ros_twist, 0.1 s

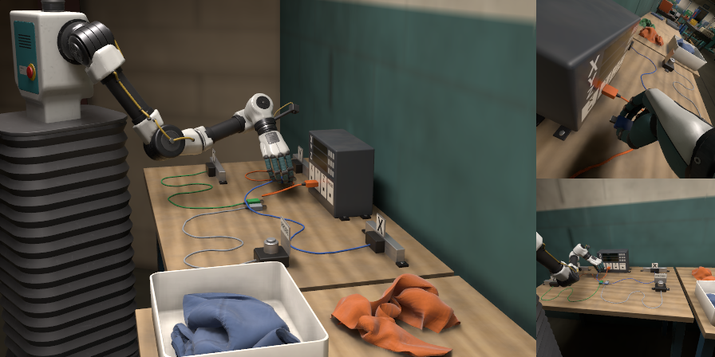R 452 -491 65, 20 -10 -97, -47 -88 0, 21, tips 15 30 124, 21 65 126, 4 66 125, -13 60 122, -28 61 109. Base. Camera -924 -1976 641, 63 72 -28, 75 -66 -1

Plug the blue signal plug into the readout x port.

twist: {linear: {x: 0.000, y: 0.000, z: 0.000}, angular: {x: 0.00, y: 0.00, z: 0.00}}
gripper: {position: 0.006}
thumb: {thumb_x: 0.000, thumb_y: 0.000, thumb_z: 0.000}
index: {index_x: 0.000, index_y: 0.000, index_z: 0.000}
middle: {middle_x: 0.000, middle_y: 0.000, middle_z: 0.000}
ring: {ring_x: 0.000, ring_y: 0.000, ring_z: 0.000}
little: {little_x: 0.000, little_y: 0.000, little_z: 0.000}
cmd_vel: {linear: {x: 0.000, y: 0.000}, angular: {z: 0.00}}
